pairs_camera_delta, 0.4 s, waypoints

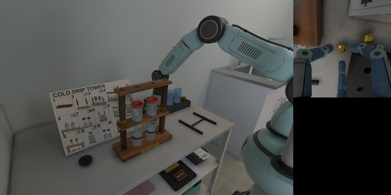R 44 116 972, -13 93 34, -23 -36 91, 43, tips 0 -30 147, 25 15 146, -25 15 147. Base. Camera 568, 3 -91 -42

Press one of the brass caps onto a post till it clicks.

position x=-1 y=+26 z=+12 grip=-11 thumb thumb_x=+0 thumb_y=+7 thumb_z=+0 index index_x=-5 index_y=-3 index_z=+0 middle middle_x=+5 middle_y=-4 middle_z=+0 | base forward=+0 left=+0 turn_left=+0.0
